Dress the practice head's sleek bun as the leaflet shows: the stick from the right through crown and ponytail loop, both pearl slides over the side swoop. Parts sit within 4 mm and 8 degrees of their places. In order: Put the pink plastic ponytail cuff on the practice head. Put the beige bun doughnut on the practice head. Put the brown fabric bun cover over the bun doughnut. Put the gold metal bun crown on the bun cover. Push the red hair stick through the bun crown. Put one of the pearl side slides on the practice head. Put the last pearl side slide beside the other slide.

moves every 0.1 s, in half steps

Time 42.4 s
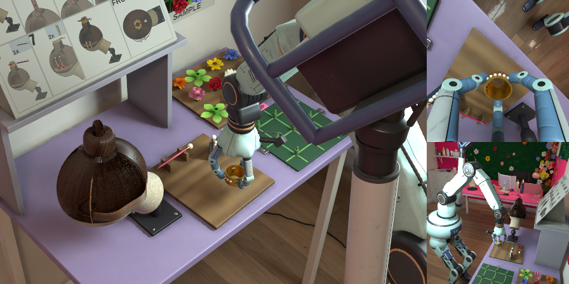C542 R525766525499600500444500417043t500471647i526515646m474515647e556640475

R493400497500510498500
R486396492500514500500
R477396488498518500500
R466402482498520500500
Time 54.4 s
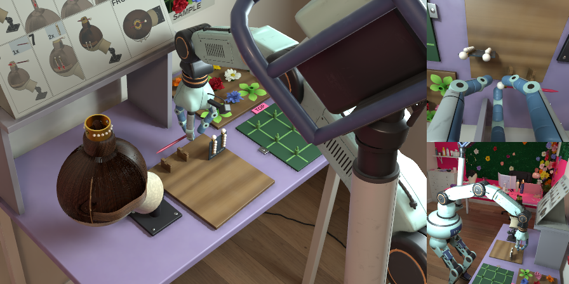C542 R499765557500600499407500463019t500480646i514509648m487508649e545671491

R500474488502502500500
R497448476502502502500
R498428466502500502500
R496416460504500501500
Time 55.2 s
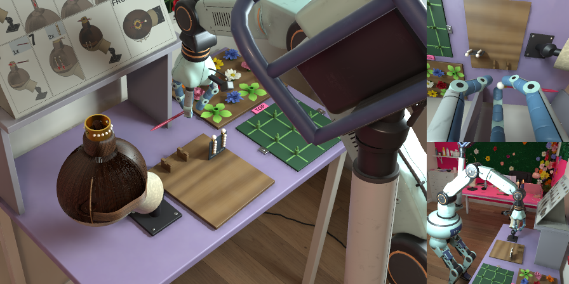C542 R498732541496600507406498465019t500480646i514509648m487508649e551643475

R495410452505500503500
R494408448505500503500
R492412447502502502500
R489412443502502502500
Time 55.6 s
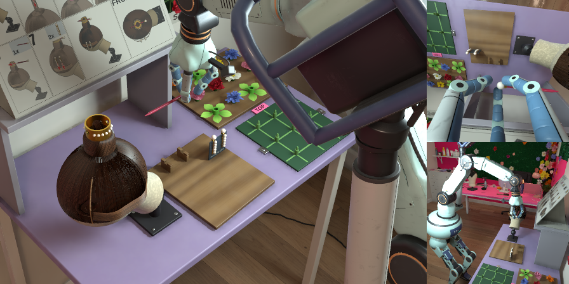C542 R496712530494599510406498465019t500480646i514509648m487508649e556630463

R480422439505500503500
R472434438
R464452440502500502500
R461470444
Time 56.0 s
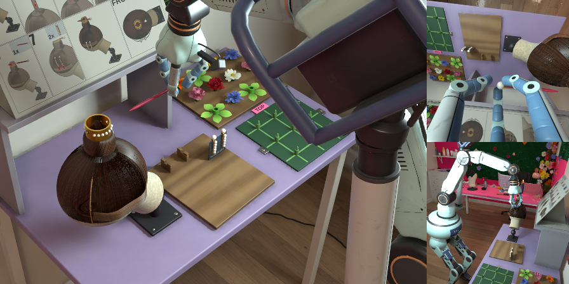C542 R489699516492599514406497465019t500480646i514509648m487508649e560624453

R463484456
R469494467
R483500483
R495500495
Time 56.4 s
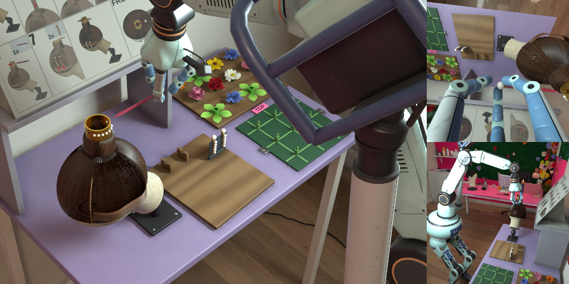C542 R484697511492599514406497465019t500480646i514509648m487508649e558623451

hold
hold
R500500498498498502500
R501500494496498503500
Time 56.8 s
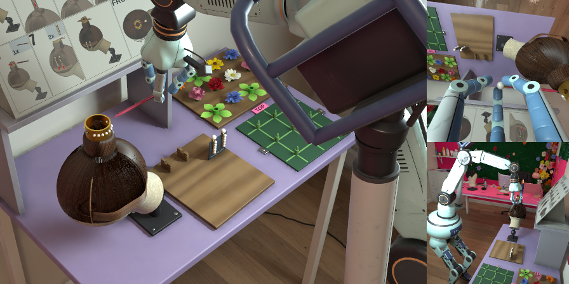C542 R484697510491599513407496465019t500480646i514509648m487508649e558623451

R499500492
R492500491
R488500490
R488502488
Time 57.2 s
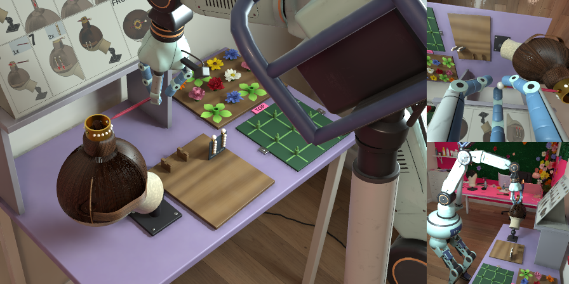C542 R482697508491599512407495465019t500480646i514509648m487508649e558623450

R487500486
R485500485
R483500483
R480500481
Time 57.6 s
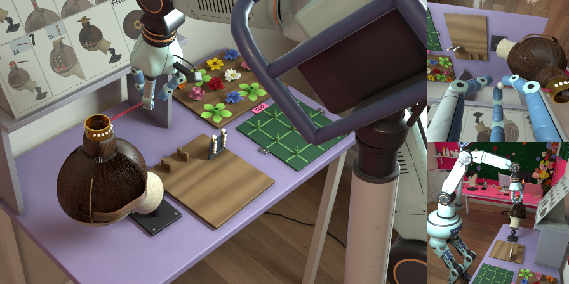C542 R479697505491599512407495465019t500480646i514509648m487508649e557624450

R477498478
R475500476
R477500476
R477500476
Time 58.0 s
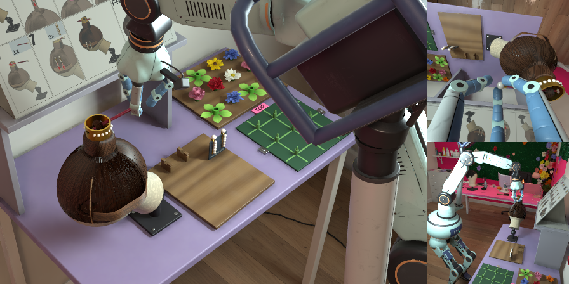C542 R474697499491599512407495465019t500480646i514509648m487508649e554625449

R477500478
R478500480
R483500483
R485500485
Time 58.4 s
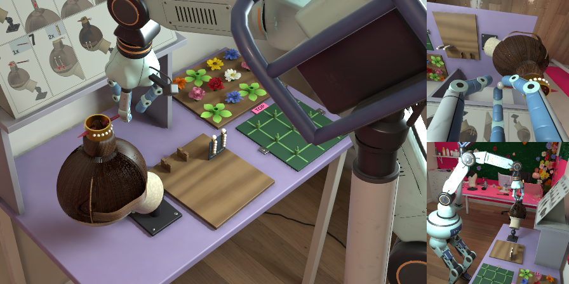C542 R469697495491599512407495465019t500480646i514509648m487508649e552625448

R488500488
R493500493
R497500496
hold
hold
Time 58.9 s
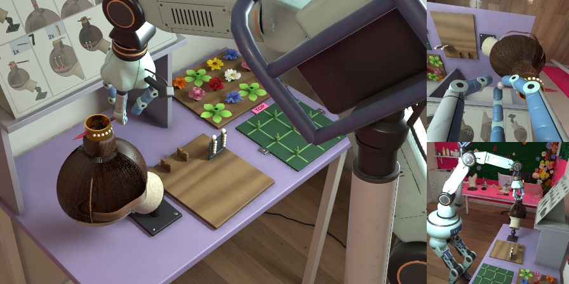C542 R468697494490599512407495465019t500480646i514509648m487508649e551626448

Rt500497499i499500500m501500500
Ri499500500m501500500
Rt500496500i499500500m501500500
Rt500494500
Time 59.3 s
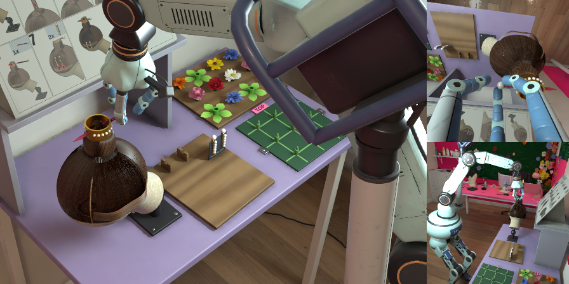C542 R468697494490599512407495465021t500477646i515509648m486508650e551626448

Rt500494501i499499499m501499499
Rt500494501
Rt500493501
hold
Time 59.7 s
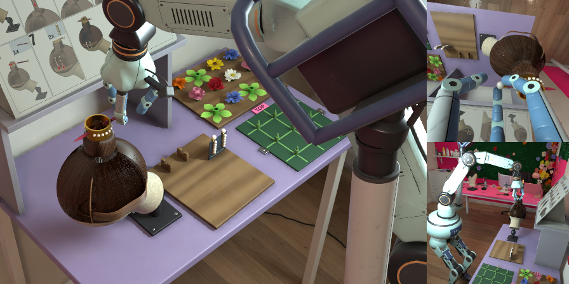C542 R468697494490599512407495465026t500469647i515508647m486507649e551626448

hold
hold
hold
R500484502t500497500i499501500m501501500
R505468507
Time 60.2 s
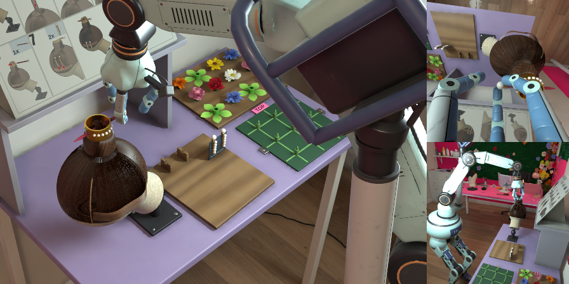C542 R468696494490599512407495465029t500466647i515508647m486507649e551626448

R521470523500504500500t500497500i498502500m502502500
R536482540500510502500t500497500m501501500
R552500557501516504500t500497500i501500500m498501500
R562514568499524504500t500497500i502499500m498500500
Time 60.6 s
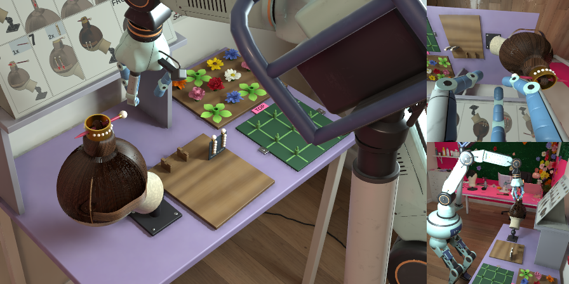C542 R475692502490599513404494471031t500461647i513510647m487509649e555624449

R566522571499530504500t500497500m498500500
R565526573499534506500t500497500i502500500m498500500
R560532568499536506500t500497500
R557538565499536506500t500497500m498500500
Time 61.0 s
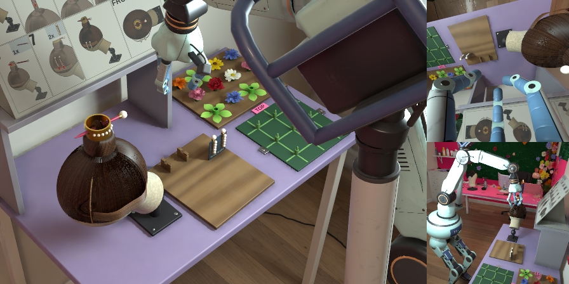C542 R489698518488598514401489496036t500458647i516509647m485509649e561623452

R550546560499536506500t500497500i501501500m498501500
R545552555499536506500
R538558550499536506500
R533560547499536506500m499501500
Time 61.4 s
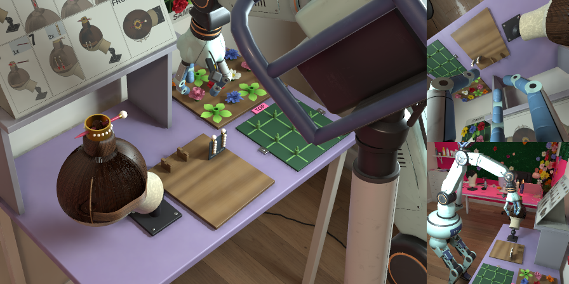C542 R500709530487598516404484524040t500455647i516510647m483510649e562624457

R533566545499536506500m498501500
R531570543501536506500
R526574540501536506500
R526580540499536506500
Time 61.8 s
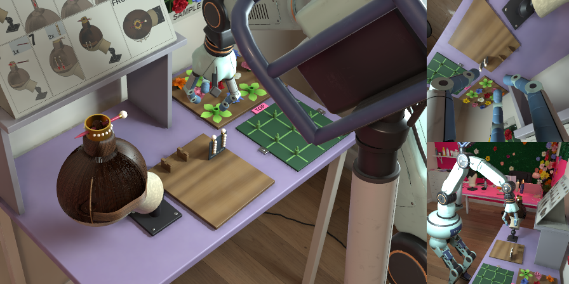C542 R506725540487597519415479549041t500455647i517510647m481511649e561629464

R526584542500534508500
R527586544500534508500i500500499m500500499
R523582536499530506500
R517576527501524504500
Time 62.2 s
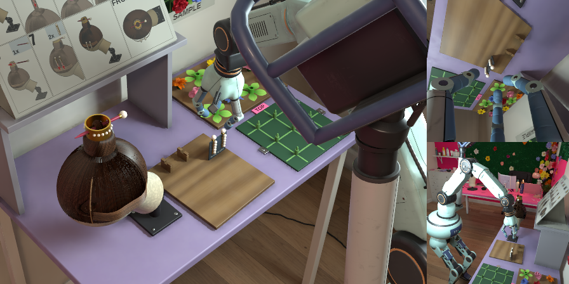C542 R512743549487597521432476569041t500455647i516510647m481511648e559637473

R511564514500518502500m501499499
R505552507500514502500
R502530502500508502500m502499499
hold
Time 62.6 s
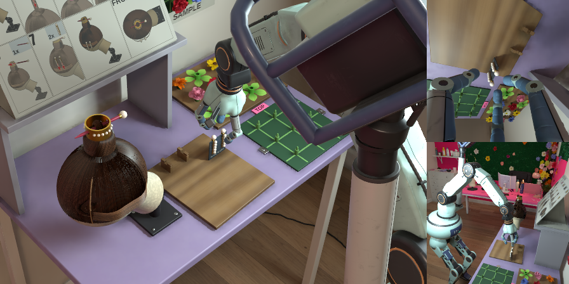C542 R513755551488597522440475576040t500455647i516510647m482510647e557642478

hold
hold
R500524500
R500546500
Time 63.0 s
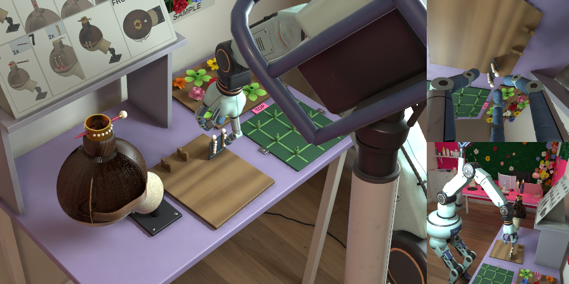C542 R513757551488597522440475576040t500455647i516510647m483510647e556643479

R500546500502500500500
R500534500
R500518500
hold
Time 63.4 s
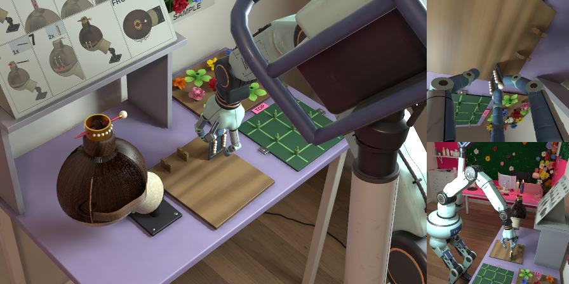C542 R513764551488597523440474576040t500455647i516510647m483510647e554647481

R500500500
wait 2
R500500498500500502500
hold
R502498500
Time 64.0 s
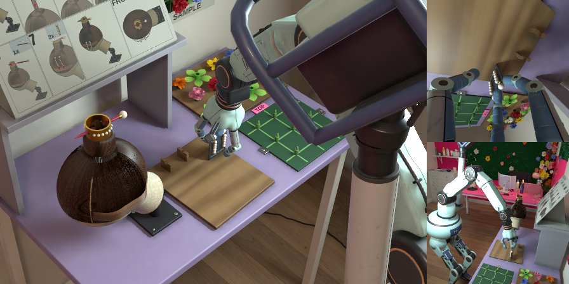C542 R513764551487596523440474576040t500455647i516510647m483510647e555646481

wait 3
Ri499499500m502499500
hold
hold
Ri499499500m502499500
Ri499499500
Ri499499500
Ri499499500m502499500
Ri498499500
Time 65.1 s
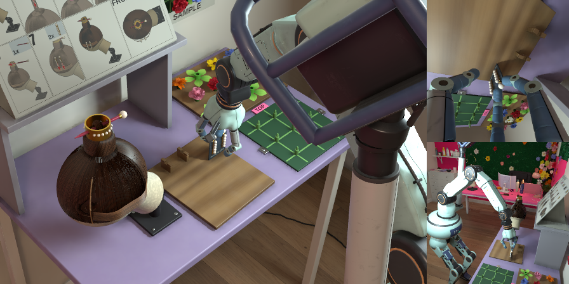C542 R514764551487596523440474576036t500455647i515508647m486508647e555646481

hold
Rm502499500
Ri498499500
hold
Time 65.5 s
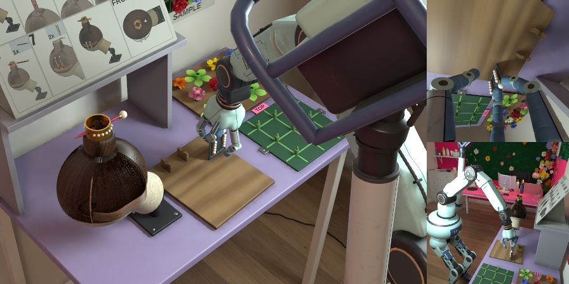C542 R514764551487596523440474576034t500455647i513508647m488507647e555646481

hold
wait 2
Ri498500500
R500498500m502500500
R500486500
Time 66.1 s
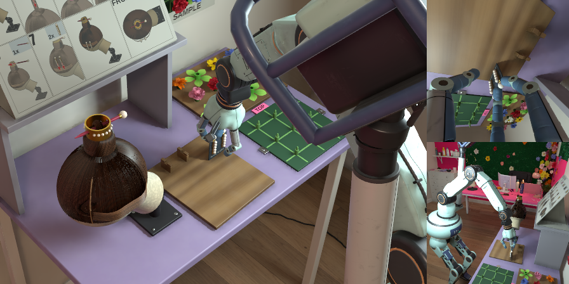C542 R514764551487596523440474576033t500455647i513508647m488507648e555646481

R500468500
R500450500
R500440500
R497424496498498500500
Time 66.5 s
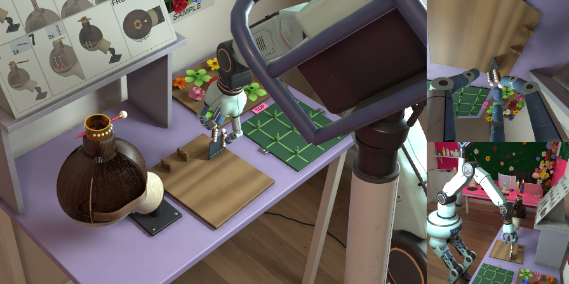C542 R514752551487596523440474576033t500455647i513508648m488507648e557641477

R496414489
R491416465
R485426440
R478440419
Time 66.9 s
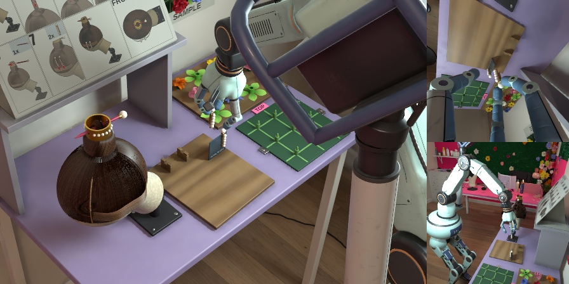C542 R511734541486596523440473575033t500455647i513508648m488507648e561631467

R477458409
R475464403
R475464401
R475464401
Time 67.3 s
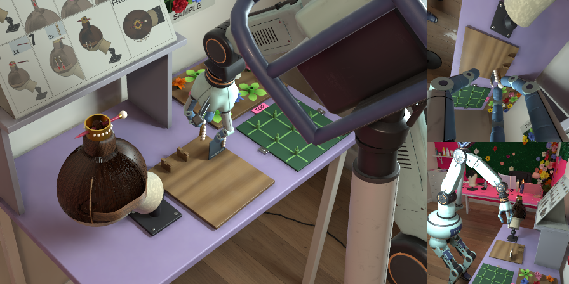C542 R505726519486596523440473575033t500455647i513508648m488507648e565622453

R475464403498500498500
R476464405
R474466405
R470468404
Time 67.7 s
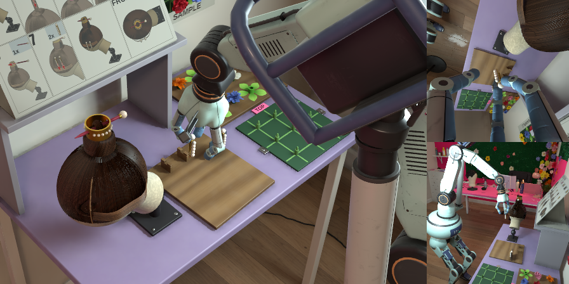C542 R500718498487596523440474575033t500455647i513508648m488507648e570616443

R463472403
R452480409498498500500
R441486414
R432494421
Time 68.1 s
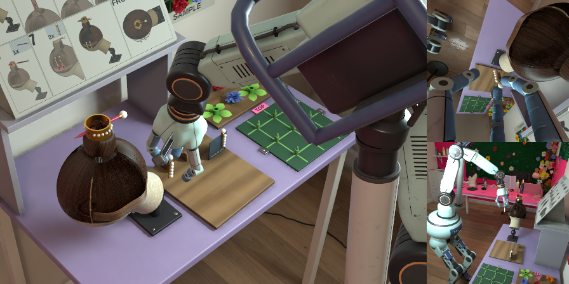C542 R488714479487596523439474575033t500455647i513508648m488507648e570615438

R430502430
R432506442
R440508452
R452508462
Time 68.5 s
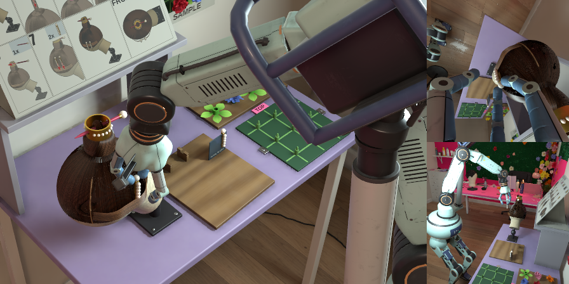C542 R474715466487597523439474575033t500455647i513508648m488507648e560618437

R464506472
R479502486
hold
hold
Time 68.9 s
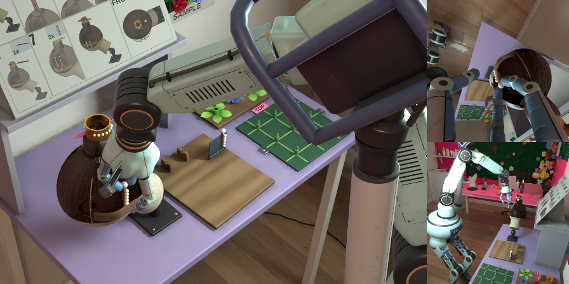C542 R470716464487597522439474575033t500455647i513508648m488507648e556620437

hold
R496506503495498495500
R493514505490496492500
R495516505493498493500
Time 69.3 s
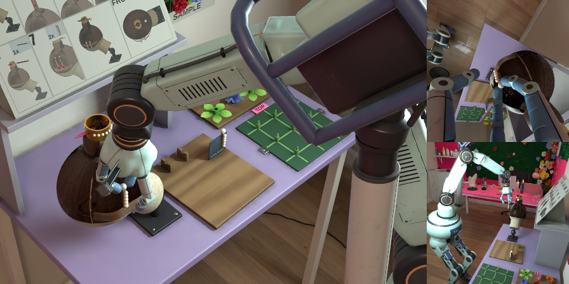C542 R470718464490598518437480575033t500455647i513508648m488507648e554621438

R498512502
R496508503
R495506505
R496504503
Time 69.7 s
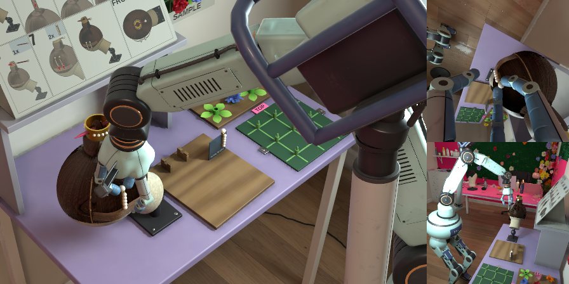C542 R469719465491598518437481575033t500455647i513508648m488507648e552622438

R500506500
R502510500
R500514500
R500518500
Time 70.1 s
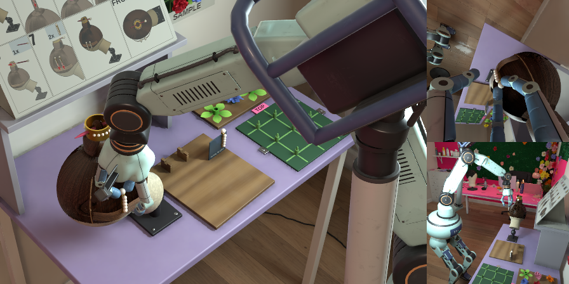C542 R469722465491598518437481575033t500455647i513508648m488507648e551623439

R502520498
R502522498
R500522500
R500518500
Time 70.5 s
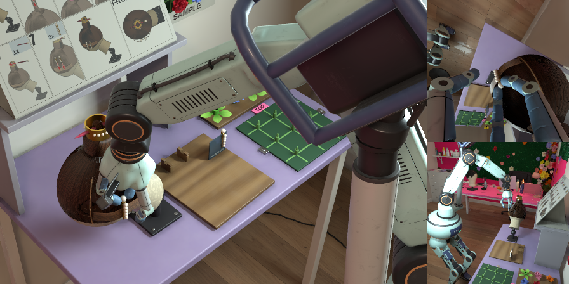C542 R469727465491598518437481575033t500455647i513508648m488507648e550624439

R500514500
R500510500
R500506500
hold
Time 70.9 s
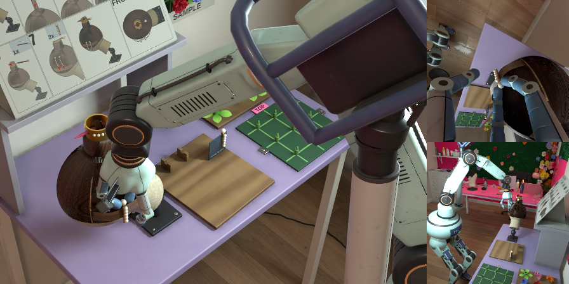C542 R469729465491598518437481575033t500455647i513508648m488507648e549624439

hold
R500500500
hold
Ri502501500m498501500
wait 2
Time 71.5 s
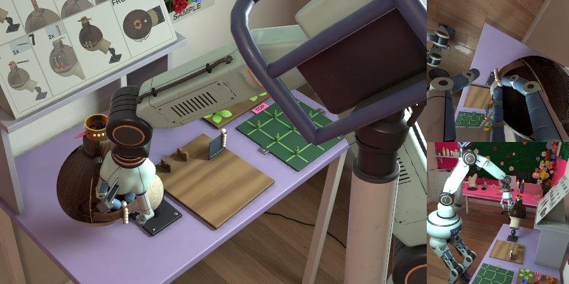C542 R469729465491598518437481575035t500455647i514508648m487508648e549624439

Ri501501500
Ri502501500m499501500
Rm499501500
Rm499501500
Rm498501500
Ri501500500
hold
Rm498501500
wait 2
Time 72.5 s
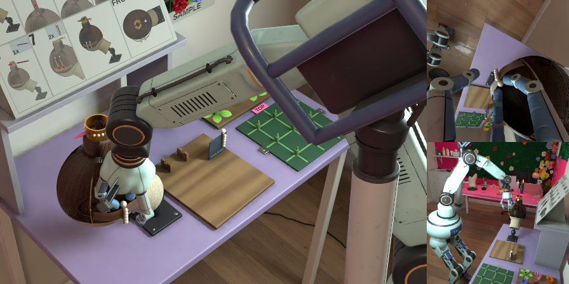C542 R469729465491598518437481575040t500455647i517510648m483510648e549624439

R506484499
R512468500
R533472512500498500500m500500499
R552486529
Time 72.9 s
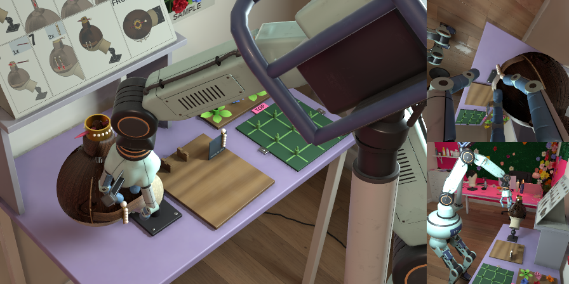C542 R473724466490598518437480575040t500455647i517510648m483510648e553622439

R569492544500496500500
R579498554500494502500m501500499
R581504564500494502500
R575510573500494500500
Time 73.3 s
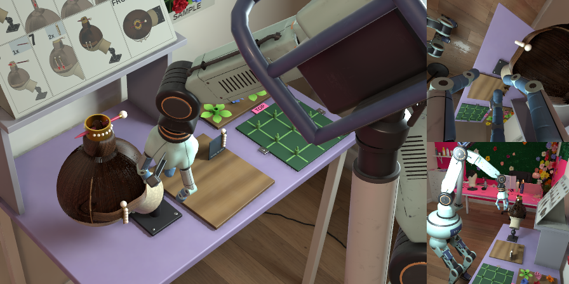C542 R489723477488598517434479572040t500455647i517510648m484510646e565617440

R563516586502492500500
R552520592502492502500
R545526597500492502500
R537530599502492502500
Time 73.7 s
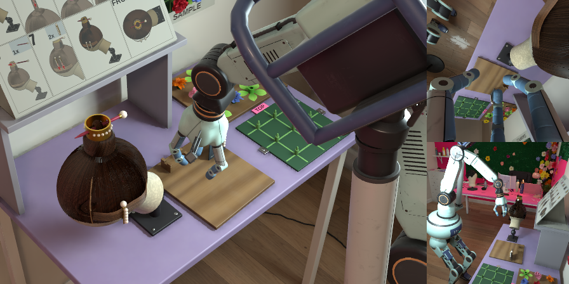C542 R502728497486598516430479568040t500455647i517510648m484510646e568617444

R531532600502492502500
R527530599502490502500
R527530601502490502500
R528532603502492502500
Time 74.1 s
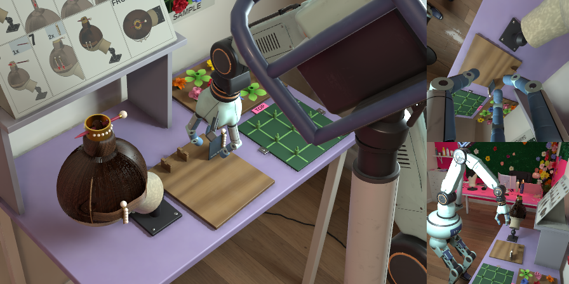C542 R509735519483597516425477563040t500455647i517510648m484510646e564623456

R527532601503492504500
R529532600503492504500
R529530598502492502500
R526532595500494502500
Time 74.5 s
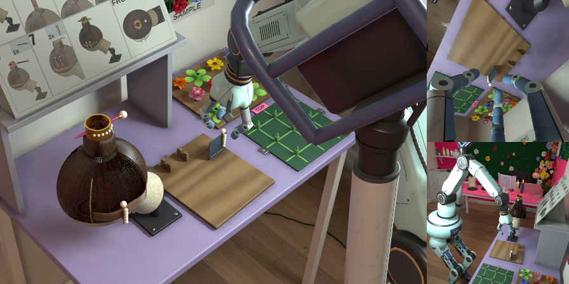C542 R515741541481597515422476558040t500455647i517510648m484510646e563632470

R523536587500494502500
R520540572502494502500
R513546544
R506546519502498502500
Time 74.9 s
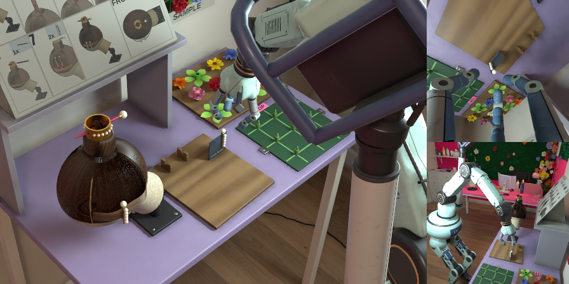C542 R519751557479597514420475555040t500455647i517510648m484510646e562643482

R501528506
R500508502
hold
hold
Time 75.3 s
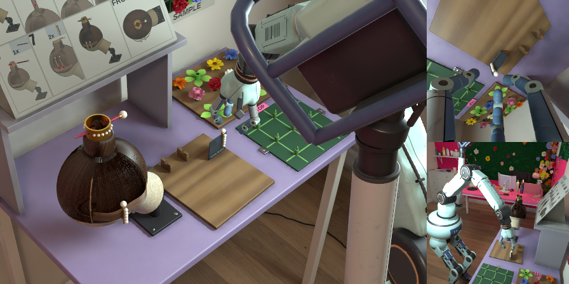C542 R520754558478597514420474554040t500455647i517510648m484510646e562644483

R500516500
R502532500
R502536500
R502532500
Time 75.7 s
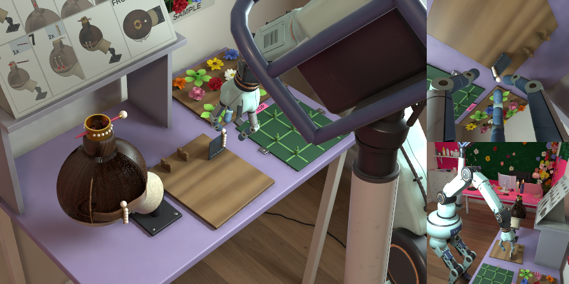C542 R520760558478597514420474554040t500455647i517510648m484510646e561647485

R502528500500502500500
R502522500
hold
hold
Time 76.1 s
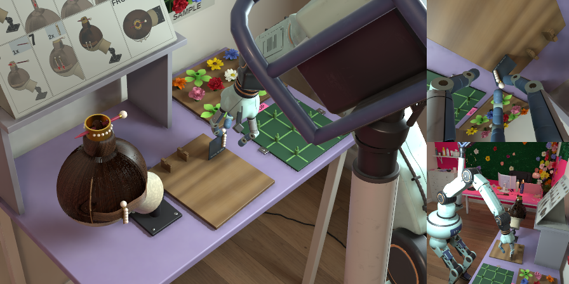C542 R520764558478597515420474555040t500455647i517510648m484510646e560649487

R500500498
hold
Ri498499500m501499500
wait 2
Ri498499500m501499500
Rm501499500
Rm501499500
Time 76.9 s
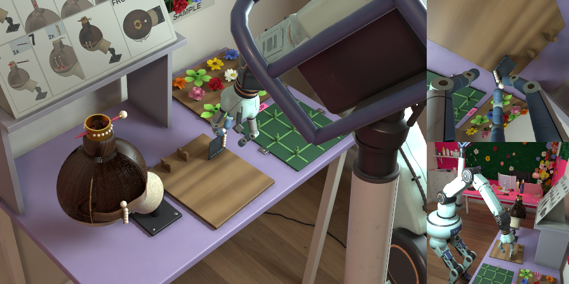C542 R520764557478597515420474555036t500455647i514508648m485509646e560649486

Ri498499500m501499500
Rm502499500
hold
Ri498499500
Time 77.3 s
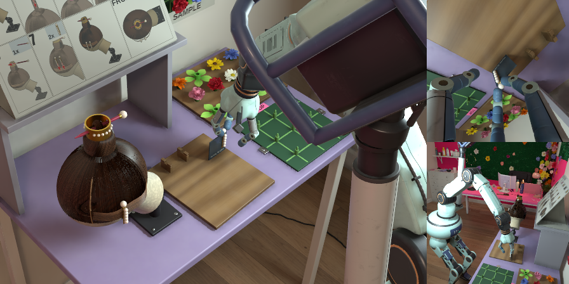C542 R520764557478597515420474555034t500455647i513507648m487508646e560649486

Rm502499500
hold
hold
Ri498500500
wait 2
R500498500i497500499m502500500
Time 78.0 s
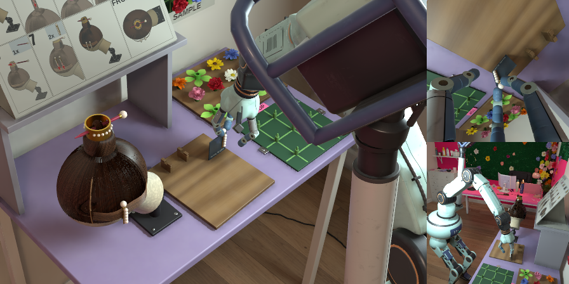C542 R520764557478597515420474555033t500455647i512507648m487507647e560649486

R500486502
R500470502
R500452500
R500438498
